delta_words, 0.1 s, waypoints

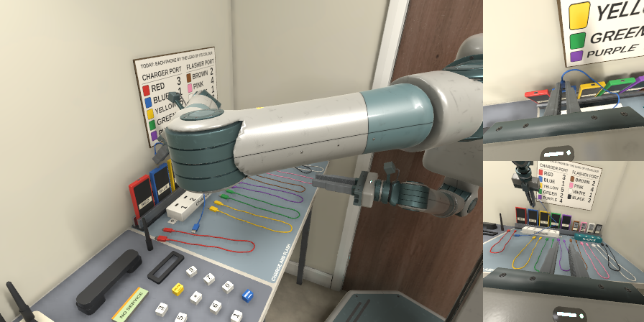R 237 456 736, -86 10 50, 50 -1 87, 26. L -261 376 752, -63 70 32, 45 -1 90, 11. Base. Camera 569, -1 46 89, 100 1 0

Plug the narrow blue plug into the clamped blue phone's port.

L right 1 down 1 near 1 tipleft 1 close 11 B500499499
